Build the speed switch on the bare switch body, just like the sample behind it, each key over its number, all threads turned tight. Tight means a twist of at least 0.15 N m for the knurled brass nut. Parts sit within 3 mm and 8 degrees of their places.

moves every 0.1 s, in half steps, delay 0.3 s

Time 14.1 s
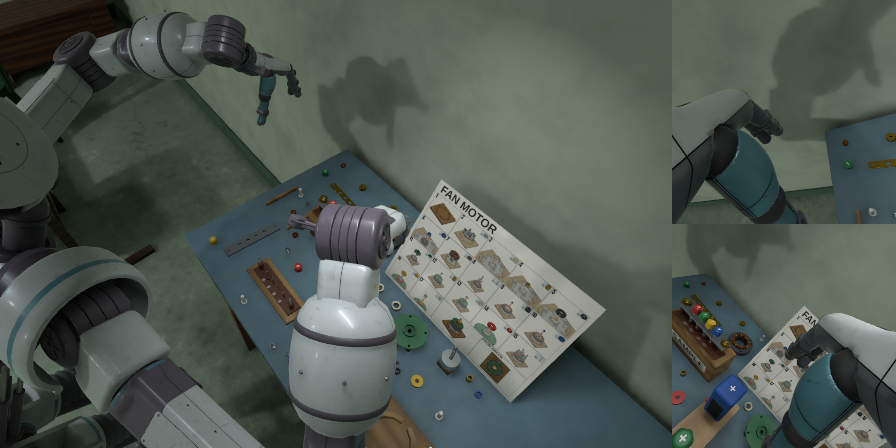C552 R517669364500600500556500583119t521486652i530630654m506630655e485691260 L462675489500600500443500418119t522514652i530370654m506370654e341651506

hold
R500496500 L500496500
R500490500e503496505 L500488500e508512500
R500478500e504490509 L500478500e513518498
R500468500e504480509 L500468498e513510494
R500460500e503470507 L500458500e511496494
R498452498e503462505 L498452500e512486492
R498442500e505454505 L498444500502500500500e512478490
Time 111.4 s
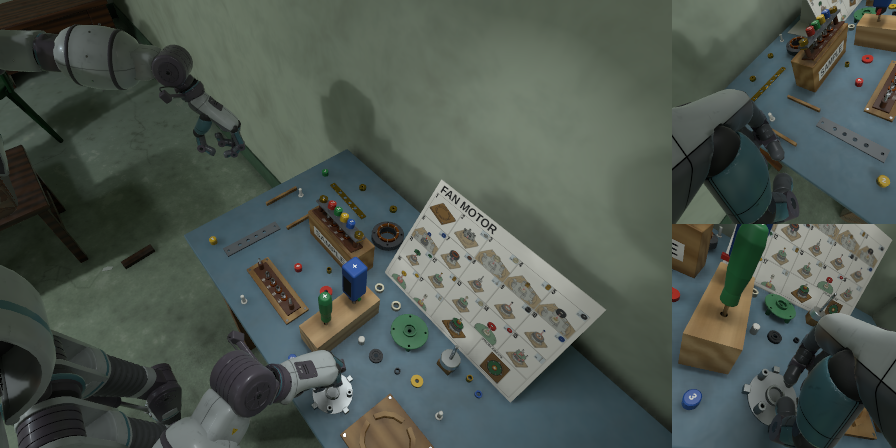C552 R492732324502600501595498532007t524538633i526578635m509554592e404707224 L419703473481595475402480497008t524462633i526422635m509446593e291628484

R611502479498512499500e568500522
R608504479498512499500
R610504480500512500500
R610508480500512500500
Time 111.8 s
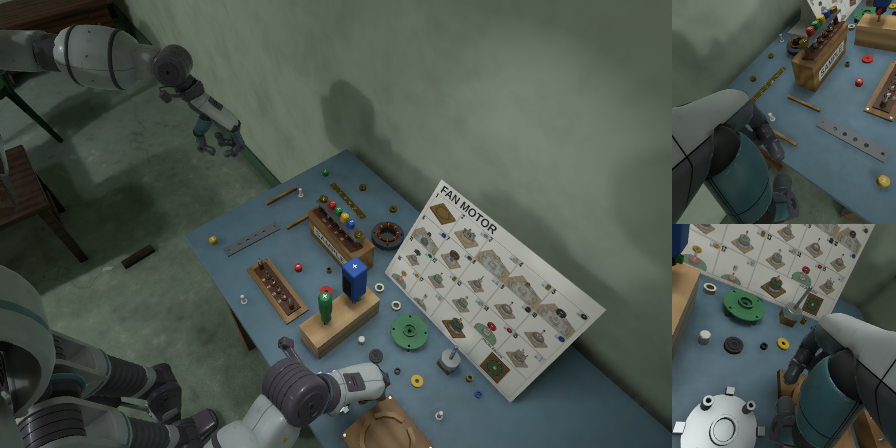C552 R514733318501600501597499524007t524538633i526578635m509554592e418707227 L419703473481595475402480497008t524462633i526422635m509446593e291628484

R604516481500512500500
R590522484498510499500
R571526487498508499500
R547524492500506497500
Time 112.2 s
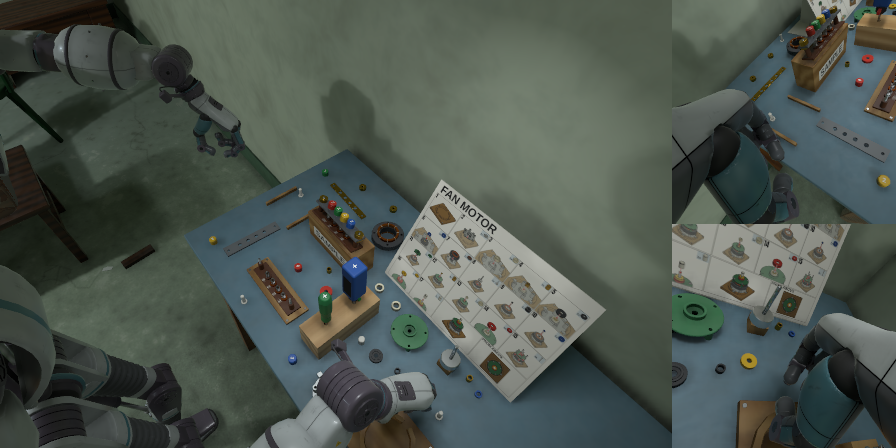C552 R536734314500600501599500516007t524538633i526578635m509554592e431707233 L419703473481595475402480497008t524462633i526422635m509446593e291628484

R527520497
R510510500
hold
hold
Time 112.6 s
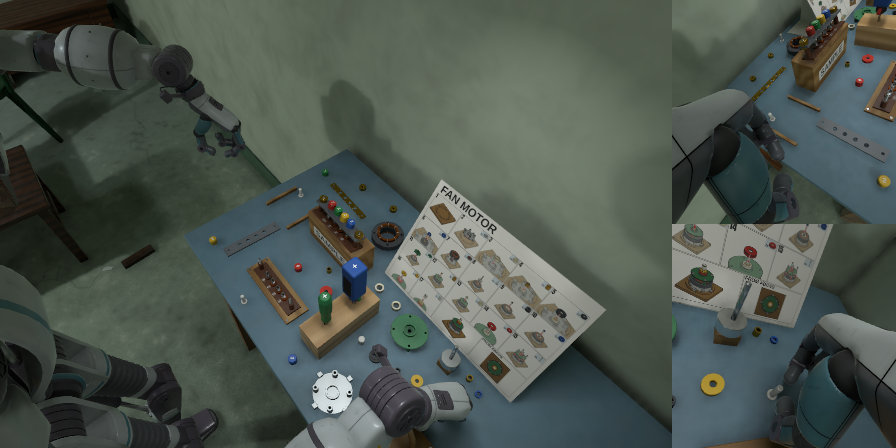C552 R549739312499600500599501511007t524538633i526578635m509554592e436707237 L419703473481595475402480497008t524462633i526422635m509446593e291628484

hold
R506510502
R512518504
R512526504
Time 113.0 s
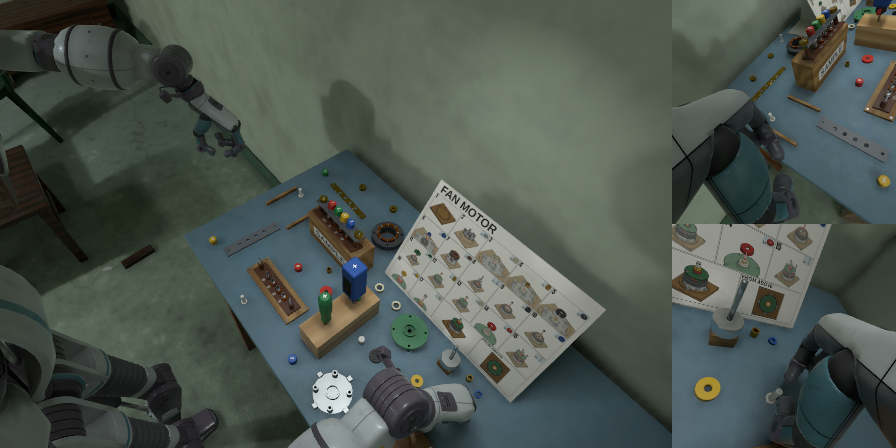C552 R550740311500600500599500510007t524538633i526578635m509554592e436707238 L419703473481595475402480497008t524462633i526422635m509446593e291628484

R509526501
R504524501
R502518501
hold
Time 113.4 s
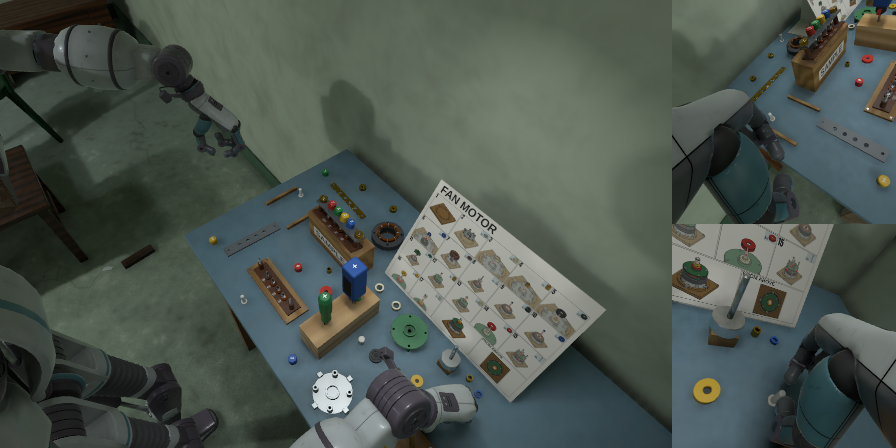C552 R552743312500600500599500510007t524538633i526578635m509554592e436708239 L419703473481595475402480497008t524462633i526422635m509446593e291628484

hold
R500500500
hold
hold
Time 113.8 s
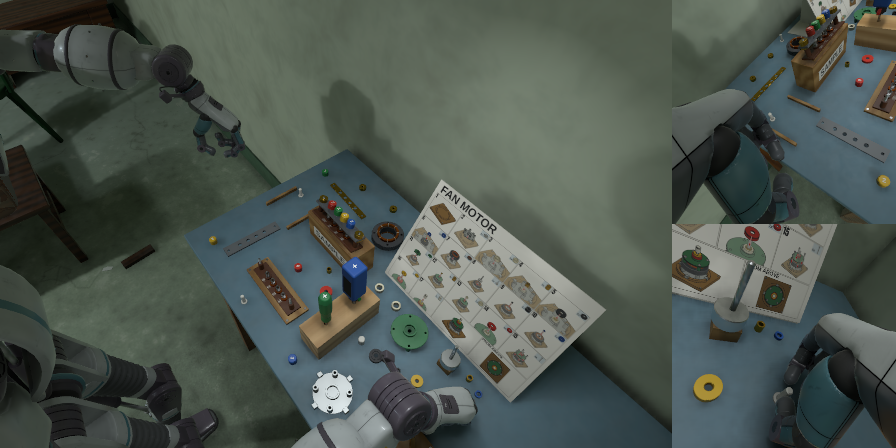C552 R553747312500600500599500510007t524538633i526578635m509554592e436708240 L419703473481595475402480497008t524462633i526422635m509446593e291628484

Rt500503500i500496500
Rt500504500i500495500
Rt500504500i500495500
Rt500503500i501495500
Rt500503500i501495500
Ri501495500
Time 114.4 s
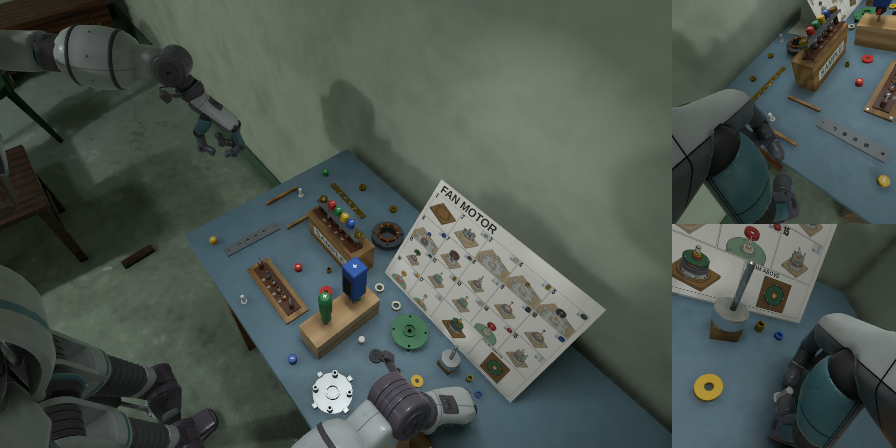C552 R553747312500600500599500510003t524541633i527575636m509554592e436708240 L419703473481595475402480497008t524462633i526422635m509446593e291628484

Rt500503500i500495500
Rt500500499i500499499
R500496500m500500497
R497490500
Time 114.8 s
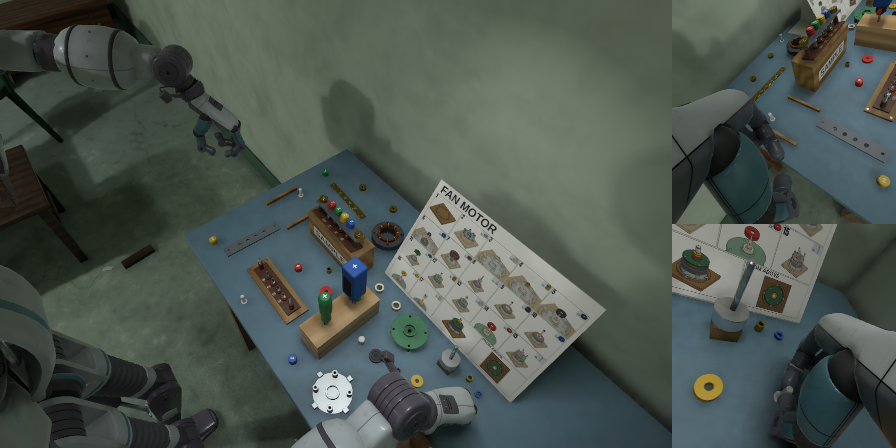C552 R553747312500600500599500510000t524544633i527570636m509554592e436708240 L419703473481595475402480497008t524462633i526422635m509446593e291628484

R494474501t501502499i501498499m500500496
R489460502m500500497
R478452504500498500500
R458454507500496500500
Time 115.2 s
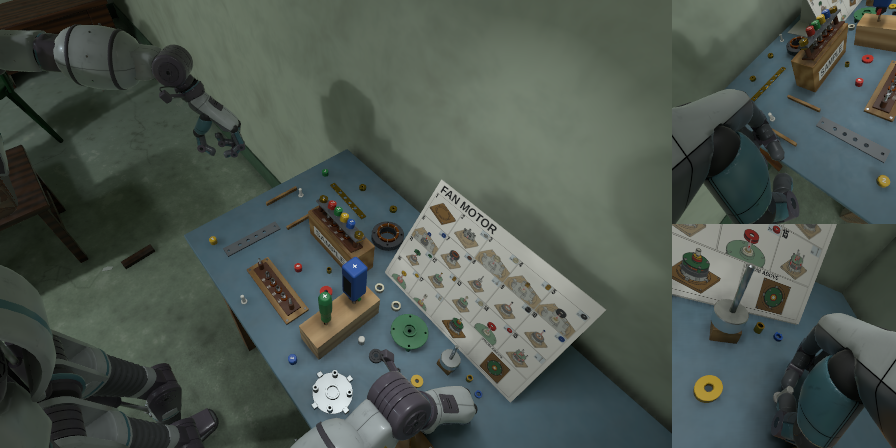C552 R552745312501600500599499510000t524543633i527570635m509554590e436708240 L419703473481595475402480497008t524462633i526422635m509446593e291628484

R433462511500492500500t500502500m500500499e475494470
R411472515500490500500
R397482517500488500500
R391490518502488501500
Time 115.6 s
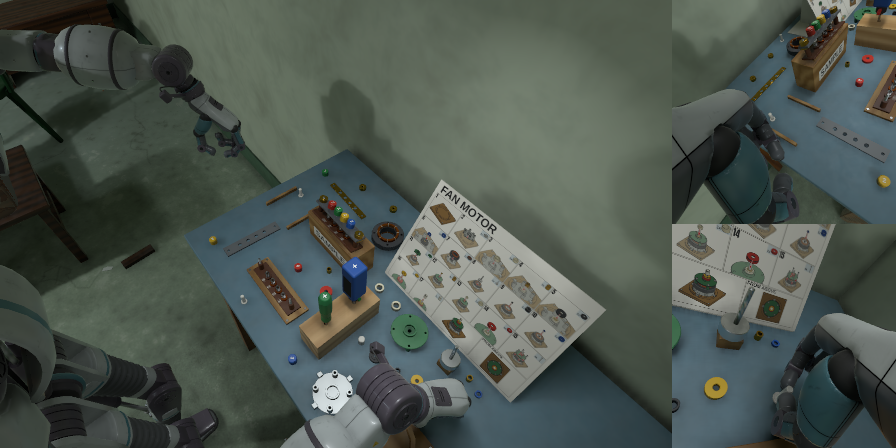C552 R546736313501600501599499512000t524543632i528569635m509554587e435708237 L419703473481595475402480497008t524462633i526422635m509446593e291628484

R393494519502488501500
R393496519500488500500
R392498521500488500500
R392498524500488500500
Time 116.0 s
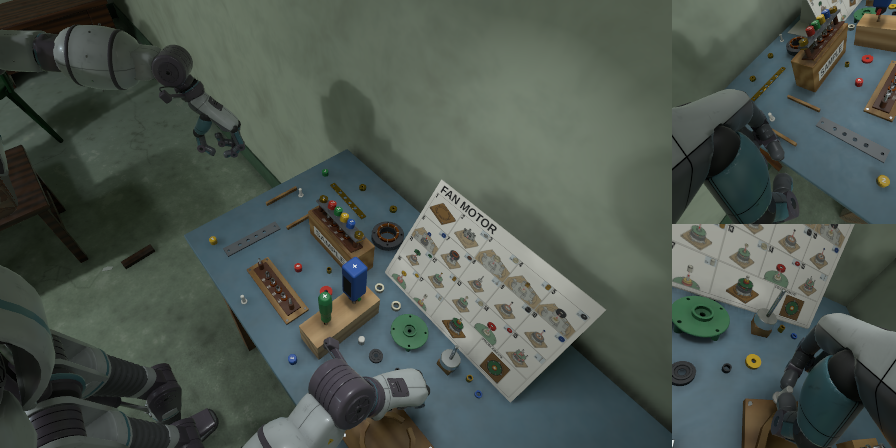C552 R526733317502600501598498520000t524544633i528569635m509554587e424707230 L419703473481595475402480497008t524462633i526422635m509446593e291628484

R394498525502490501500
R394498528502490501500e446496483
R395498533500488500500e449498488
R397496537500488500500e452500495
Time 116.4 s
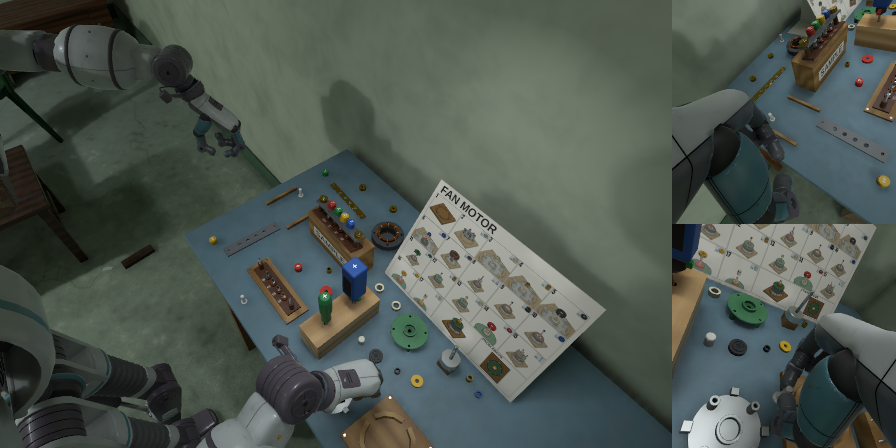C552 R502732322503600501596497529000t524544633i528569636m509554587e408708225 L419703473481595475402480497008t524462633i526422635m509446593e291628484

R401496542500488500500
R403496549500488500500
R409498558500488500500
R418496569502488501500
